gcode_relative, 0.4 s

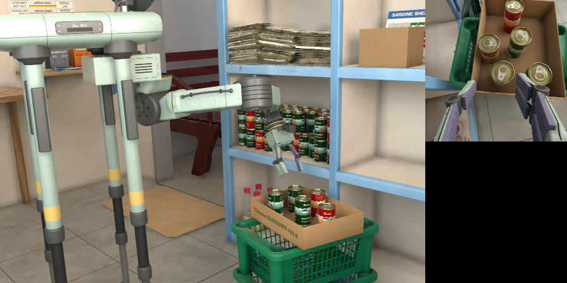R 671 -130 508, 4 -50 -87, -100 -8 0, 65. Base. Camera -229 -1435 984, 41 88 -23, 90 -43 -5

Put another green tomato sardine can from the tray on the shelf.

G91 G1 X-10.2 Y-35.8 Z-13.9 A1.5 B0.1 C-15.3 S65.4
